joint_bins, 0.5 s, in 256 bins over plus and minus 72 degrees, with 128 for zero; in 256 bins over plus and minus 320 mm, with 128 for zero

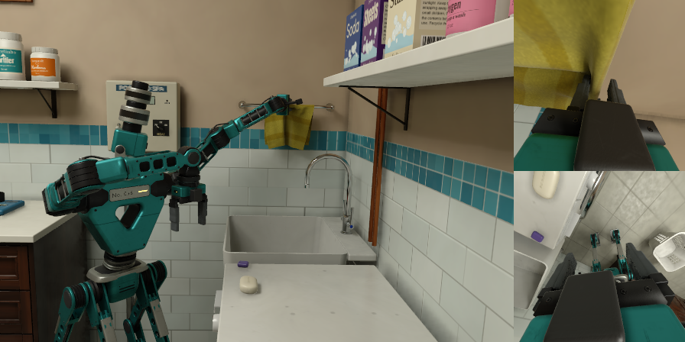R joints 113 11 -89 87 -68 97 -102, 410 17 1053, 0 0 -100, 0 -100 0, 94. L joints 14 125 -6 46 30 -71 148, 109 858 1426, -40 92 1, 0 -1 100, 35. Torso joints 134. Camera 1419 -770 1420, -67 72 -15, 73 68 3

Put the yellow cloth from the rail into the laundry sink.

128 128 128 129 128 128 128 255 129 128 128 128 128 128 128 1 128
